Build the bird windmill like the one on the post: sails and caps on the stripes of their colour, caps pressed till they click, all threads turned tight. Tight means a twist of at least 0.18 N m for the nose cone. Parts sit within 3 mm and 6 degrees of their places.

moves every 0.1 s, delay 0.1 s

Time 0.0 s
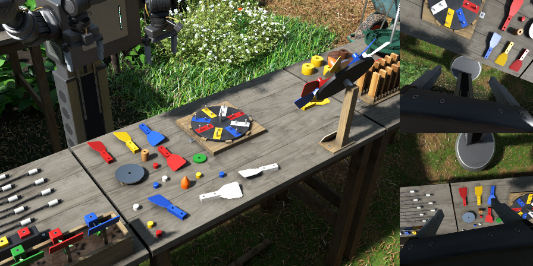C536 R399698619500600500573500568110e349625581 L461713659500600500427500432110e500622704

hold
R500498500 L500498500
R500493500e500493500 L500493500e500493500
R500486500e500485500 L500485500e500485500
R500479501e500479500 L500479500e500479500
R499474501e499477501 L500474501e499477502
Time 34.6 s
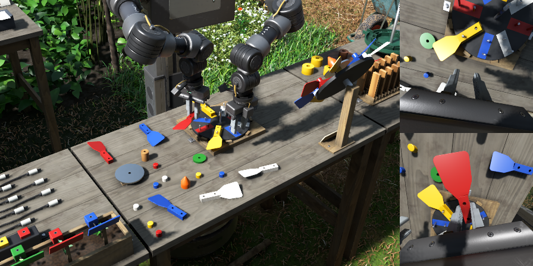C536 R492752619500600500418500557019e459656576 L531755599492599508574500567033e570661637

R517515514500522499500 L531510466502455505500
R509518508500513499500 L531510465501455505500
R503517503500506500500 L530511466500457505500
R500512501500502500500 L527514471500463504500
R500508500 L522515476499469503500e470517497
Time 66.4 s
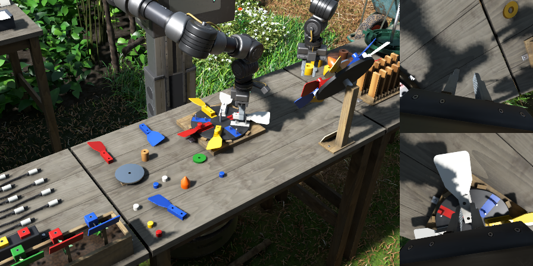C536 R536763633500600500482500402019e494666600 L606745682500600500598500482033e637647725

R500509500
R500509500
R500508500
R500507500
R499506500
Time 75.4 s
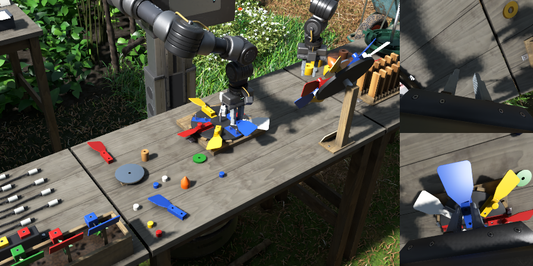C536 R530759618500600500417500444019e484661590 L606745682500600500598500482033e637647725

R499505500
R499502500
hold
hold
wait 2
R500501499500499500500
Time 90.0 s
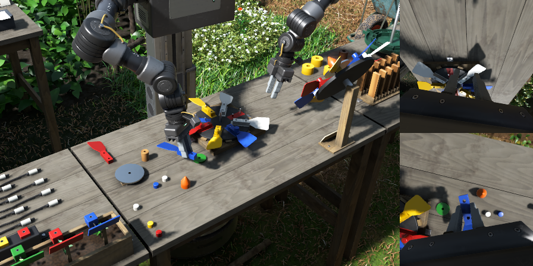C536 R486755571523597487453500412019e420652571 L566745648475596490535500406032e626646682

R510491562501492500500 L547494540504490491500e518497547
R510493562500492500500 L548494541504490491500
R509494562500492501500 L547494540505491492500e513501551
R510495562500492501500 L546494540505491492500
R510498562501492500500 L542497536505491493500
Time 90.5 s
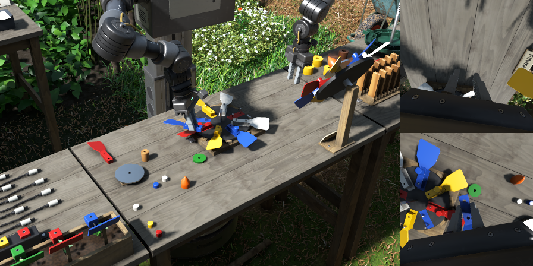C536 R491751603524597491467499406019e434652571 L590742668490599494551500414032e635645708

R510499562501492500500 L536501531505492494500
R508502558500493500500e572507522 L527505524504494495500
R507505552500493500500e570507529 L519507516503496496500
R506509542500494501500e557511529 L511508509
R505514531500496501500 L504507504
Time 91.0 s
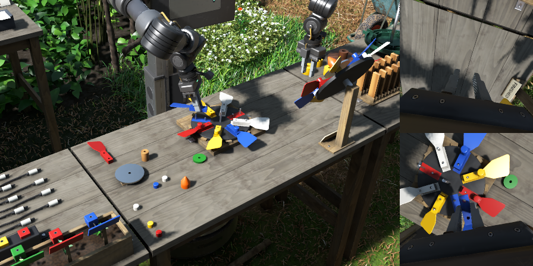C536 R496752633526597495479500402019e468655580 L606744681499600500560500420032e637646725

R502517520500498500500 L500504501
R500517510 L499501499500500499500
R500514502
R499510500
R499506500
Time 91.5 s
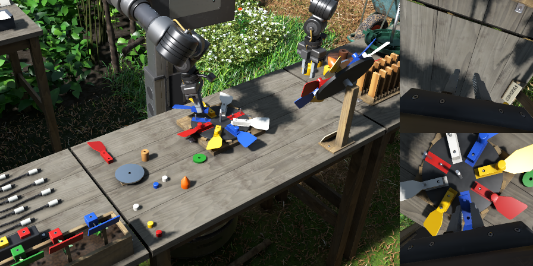C536 R497760640525597495482500402019e479665587 L606745682500600500560500420032e637647725

hold
hold
L500500500
hold
hold
R501501500
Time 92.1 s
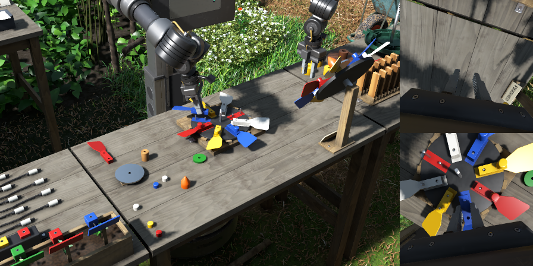C536 R497761640525597495482500402019e478667587 L606745682500600500560500420032e637647725

hold
R501503500500501500500
R500504500
R499505500
R499506500
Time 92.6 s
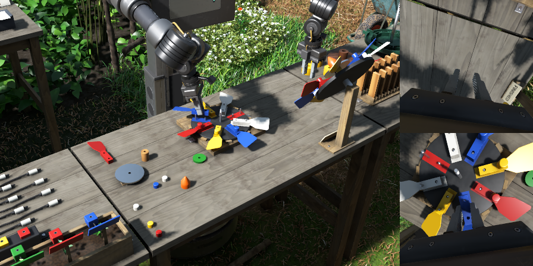C536 R498762640525597495481500402019e477668587 L606745682500600500560500420032e637647725

R500508500
R500509500
R500509500
R500508500
R500507500
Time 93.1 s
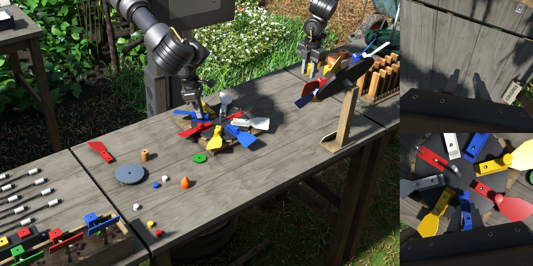C536 R497766640525597495481500402019e475672586 L606745682500600500560500420032e637647725

R500505500e491511498
R500504500e489513498
R500503500e491511498
hold
hold
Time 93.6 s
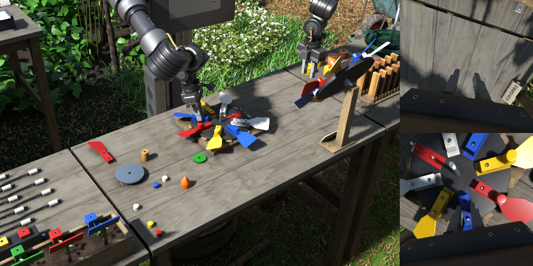C536 R497769640525597495481500402019e470678586 L606745682500600500560500420032e637647725

hold
R500500500500500500514
hold
hold
hold
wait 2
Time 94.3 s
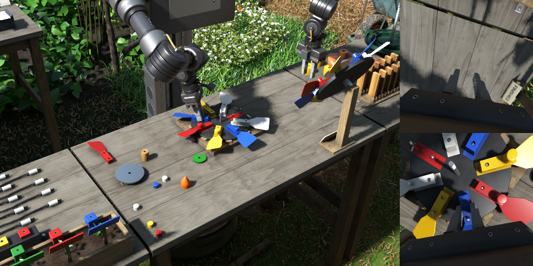C536 R497769640525597495481500402019e470678586 L606745682500600500560500420032e637647725

hold
hold
R500498500
R500494500
R500488500
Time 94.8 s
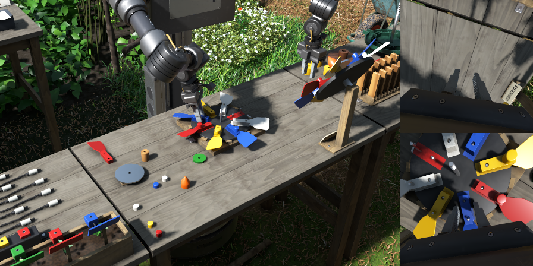C536 R497768640525597495481500402033e470678586 L606745682500600500560500420032e637647725

R500482500
R498477499
R495473495500500501500
R489474488500500502500
R481479481501500503500
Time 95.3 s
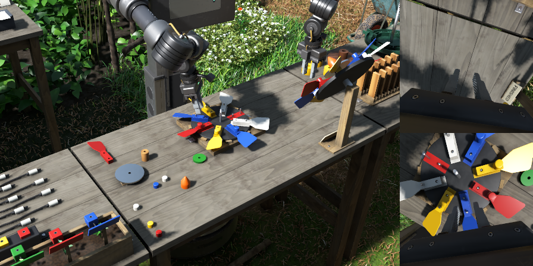C536 R496757639525597495481500402033e475668585 L606745682500600500560500420032e637647725

R473488472501500504500
R466496463501500505500e436488472
R460502458501500506500
R457506456501500506500
R456508455502500506500
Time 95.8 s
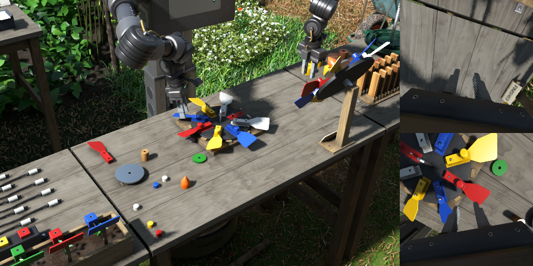C536 R480754621516599497481500402033e450659574 L606745682500600500560500420032e637647725

R457508455501500506500
R457508455501500506500e433491503
R458509456501500507500e445490505
R462510459501500506500
R467512466501500505500e463504509
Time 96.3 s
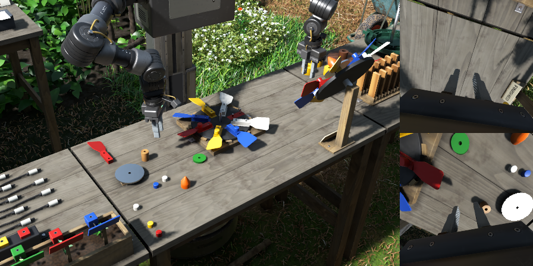C536 R457758598505600499481500402033e411657572 L606745682500600500560500420032e637646725

R474512474500500504500e472509508
R482512482e482509506
R490511489500499502500
R496509495
R499506499
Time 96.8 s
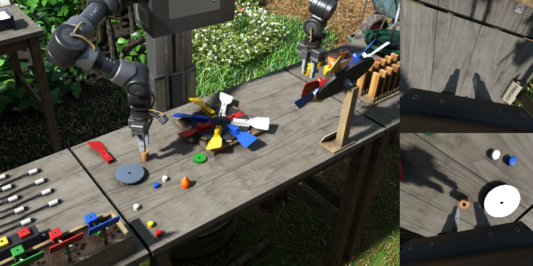C536 R447764588500600500482500402033e398659576 L606745682500600500560500420032e637647725

hold
R500500500
hold
hold
R501501501500501500511
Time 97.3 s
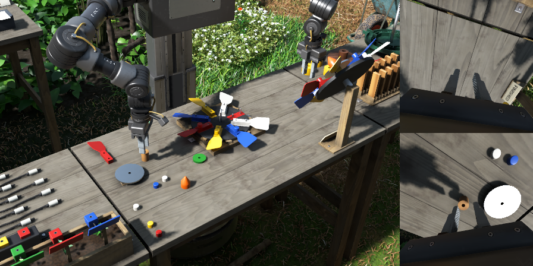C536 R447765588500600500482500402033e398660576 L606745682500600500560500420032e637647725

R501502502
R500504503
R499506504
R499510504
R499513503
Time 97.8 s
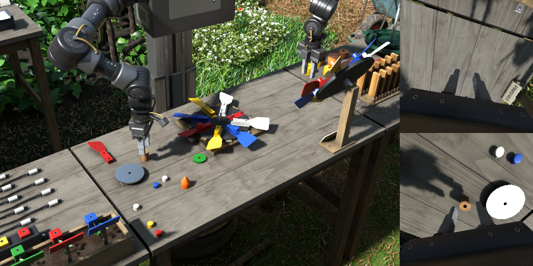C536 R447767589500600500481500402044e399662576 L606745682500600500560500420032e637647725

R500515502
R500515501
R500512500
R500508500
hold
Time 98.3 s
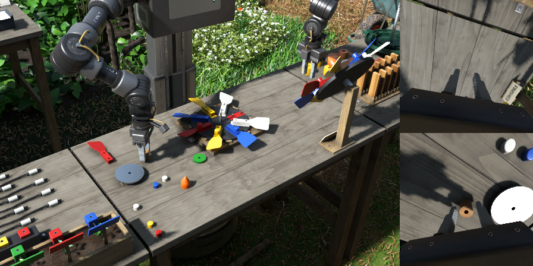C536 R447775590500600500481500402044e400667576 L606745682500600500560500420032e637647725

hold
hold
R501500500
hold
R502500499
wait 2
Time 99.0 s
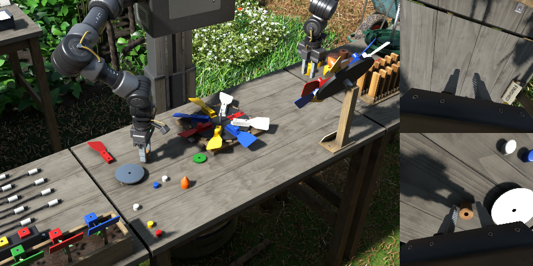C536 R448775589500600500481500402044e401667576 L606745682500600500560500420032e637647725

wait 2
R500500500500500500460
R500500500500500500460
R500500500500500500460
R500500500500500500460
R500500500500500500473
hold
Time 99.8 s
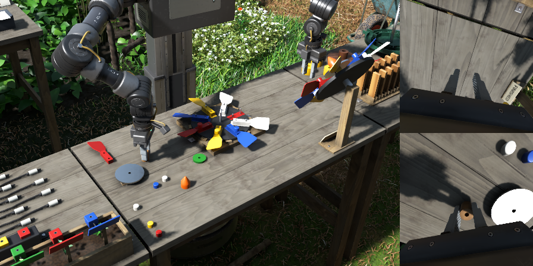C536 R448775589500600500481500402025e401667576 L606745682500600500560500420032e637647725

R500498500
R500495500
R500489500
R500483501
R504477503
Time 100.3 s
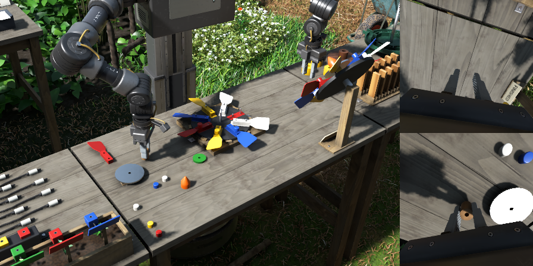C536 R448772589500600500481500402025e400666576 L606745682500600500560500420032e637647725

R510473507
R517472512
R525474517e530485491
R533476523e542486489
R540479528e556490491
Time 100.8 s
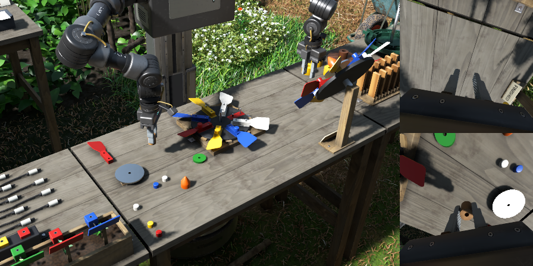C536 R456758595500600500481500402025e406659573 L606745682500600500560500420032e637647725

R544481531e563492494
R546483532e567491498
R546485533
R546488533
R547491533
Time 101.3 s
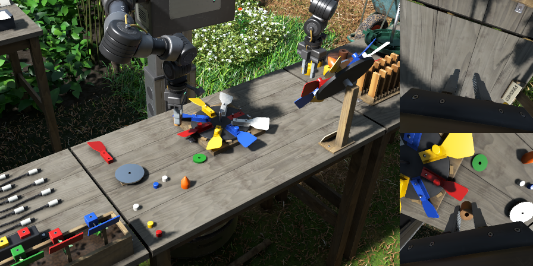C536 R479749611500600500481500402025e439654571 L606745682500600500560500420032e637647725

R548494533
R548495534500500499500
R548496534e560488526
R543498530e554484529
R538501527e544491528
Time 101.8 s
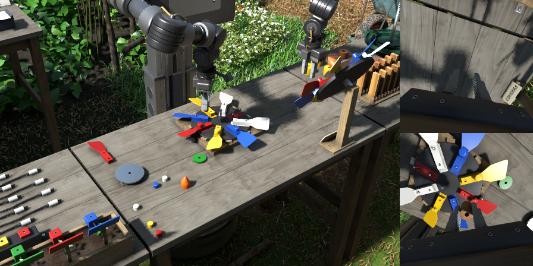C536 R504747628500600500481500402025e471652581 L606745682500600500560500420032e637647725

R530504522e531504522
R521507515
R513507508
R505506503
R501504501
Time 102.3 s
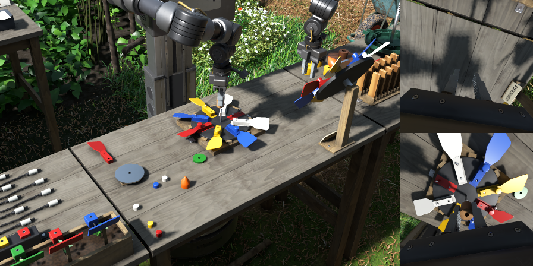C536 R516749637500600500481500402025e487652591 L606745682500600500560500420032e637646725

hold
hold
hold
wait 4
R502501499
R503503498
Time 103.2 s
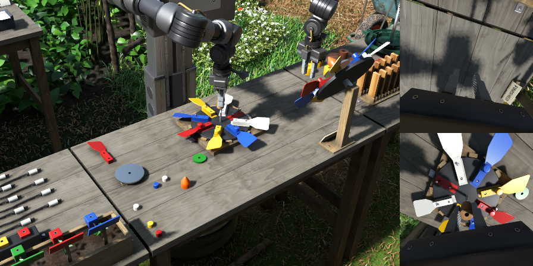C536 R517750637500600500481500402025e487653591 L606745682500600500560500420032e637646725

R502504499
R501504500
R500504500
R499505500
R499505500
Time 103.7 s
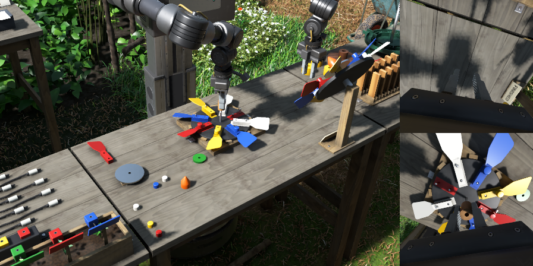C536 R517752636500600500481500402025e487654592 L606745682500600500560500420032e637646725

R500505500
hold
hold
R500500500
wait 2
R500502500
R500504500
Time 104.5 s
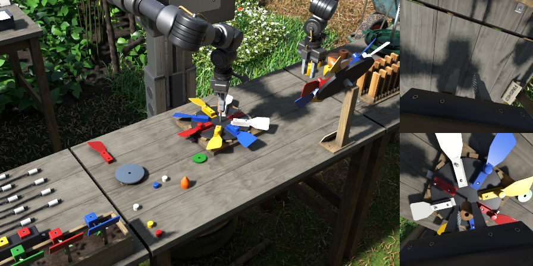C536 R517754636500600500481500402025e487656592 L606745682500600500560500420032e637646725

R500505500
R500505500
R500504500
R500503500
hold
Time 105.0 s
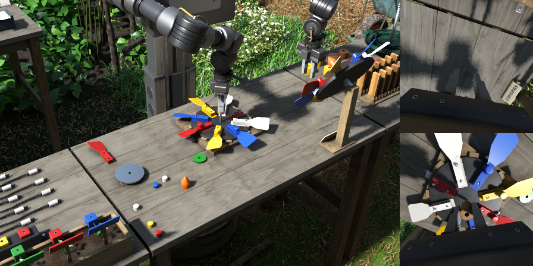C536 R517756636500600500481500402025e487658592 L606745682500600500560500420032e637646725

hold
R500502500
R500501500
R501501499
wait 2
R501501500
hold
R500501501
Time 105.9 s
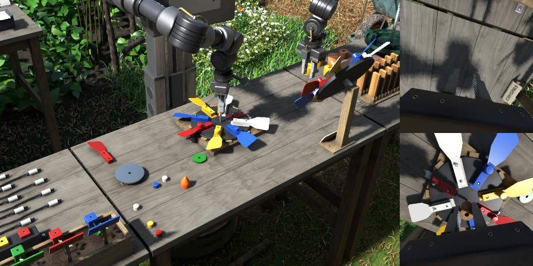C536 R517756636500600500481500402025e487658592 L606745682500600500560500420032e637646725

hold
R499501501
R499501500
hold
R499501499
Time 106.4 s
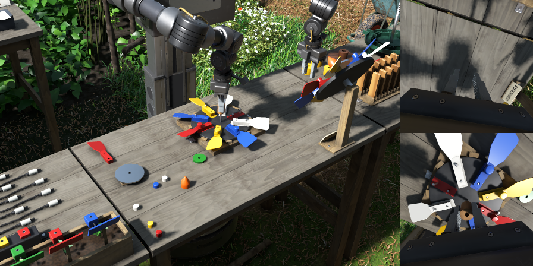C536 R517756636501600500481500402025e487658592 L606745682500600500560500420032e637646725

R500501499
R500502499
R500502500
hold
R500503500
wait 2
R500501500
hold
R501501500
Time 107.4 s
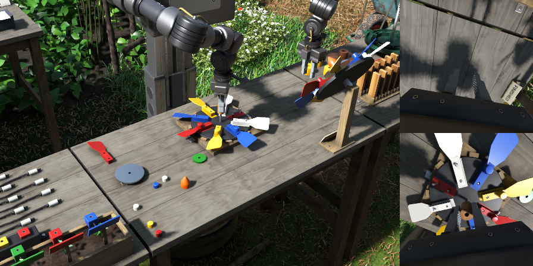C536 R517756636500600500481500402025e487658592 L606745682500600500560500420032e637646725

hold
hold
R501501501
hold
R500501501
R499501501
